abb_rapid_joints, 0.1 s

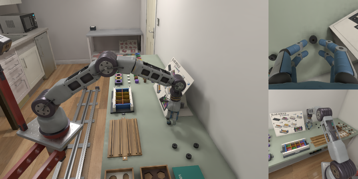R joints 68 52 62 0 67 -64, 579 -668 41, 0 0 -100, 100 -7 0, 31, tips 18 -23 146, 18 23 147, -18 24 146, -18 -24 146. Torso joints 296. Base. Camera -228 -739 708, 80 32 -50, 36 -93 -1
MoveAbsJ [68.3,51.9,61.6,-0.1,66.6,-64.5], vmax, fine, tool0;
g_MoveTo 30.6;
Set_thumb [18.3,-23.3,146.2];
Set_index [18.4,23.3,146.5];
Set_middle [-18.4,23.5,146.4];
Set_ring [-18.4,-23.6,146.0];
Set_torso [295.7];
Set_base [0.0,0.0,0.0];

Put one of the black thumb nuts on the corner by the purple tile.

MoveAbsJ [68.3,53.1,62.0,-0.1,65.1,-64.5], vmax, fine, tool0;
g_MoveTo 30.7;
Set_thumb [18.2,-23.2,146.0];
Set_index [18.4,23.4,146.4];
Set_middle [-18.4,23.1,146.3];
Set_ring [-18.4,-23.7,146.0];
